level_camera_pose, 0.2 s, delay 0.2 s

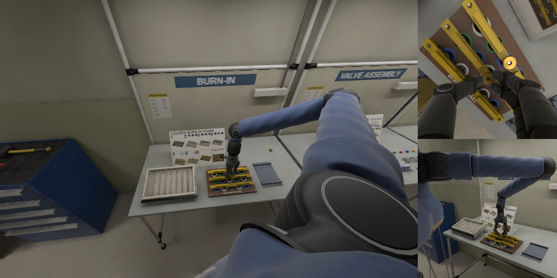R 146 803 582, 1 100 0, 57 0 82, 15, tips 0 -19 177, 15 18 178, -15 18 178. Base. Camera 888, 0 64 77, 100 0 0
R536701396501600500557500582015t500500500i500500500m500500500 B500500500

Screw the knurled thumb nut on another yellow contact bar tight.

R537702396501600500558500582015
